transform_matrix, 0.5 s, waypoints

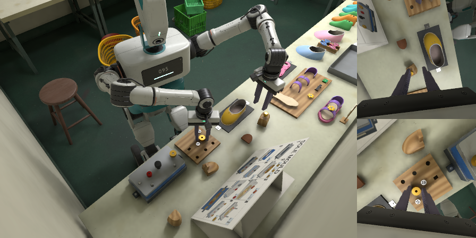R 428 42 32, 0 0 -100, -49 -87 0, 36. L 460 330 133, 0 1 -100, -99 -10 0, 40. Base. Camera 954 -328 954, -57 28 -77, 48 88 -4
right matrix: 0.871 -0.491 0.000 0.428 -0.491 -0.871 0.000 0.042 0.000 0.000 -1.000 0.032; gripper: 0.036
left matrix: 0.102 -0.995 0.002 0.460 -0.995 -0.102 0.005 0.330 -0.005 -0.003 -1.000 0.133; gripper: 0.040
base: 0.000 0.000 0.000

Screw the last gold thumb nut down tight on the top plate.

right matrix: 0.871 -0.491 0.000 0.428 -0.491 -0.871 0.001 0.043 0.000 -0.001 -1.000 0.031; gripper: 0.000
left matrix: 0.103 -0.995 0.000 0.460 -0.995 -0.103 -0.004 0.330 0.004 0.000 -1.000 0.133
